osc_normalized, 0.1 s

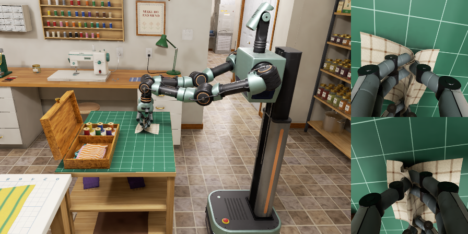R 678 -51 903, 6 2 -100, -100 7 -6, 0, tips 0 -6 147, 12 5 148, -12 6 148. L 675 47 903, 6 -1 -100, 99 10 6, 0, tips 0 7 147, 12 -7 147, -12 -7 148. Base. Camera 583 1492 1582, -5 -92 -40, -100 4 3

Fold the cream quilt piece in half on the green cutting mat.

[0.002, 0.000, 0.027, 0.000, 0.000, 0.000, 1.00, 0.000, 0.000, 0.000, 0.000, 0.000, 0.000, 0.000, 0.000, 0.000, -0.001, -0.001, 0.024, -0.014, -0.013, 0.001, 1.00, 0.000, 0.000, 0.000, 0.000, 0.000, 0.000, 0.000, 0.000, 0.000, 0.000, 0.000, 0.000]
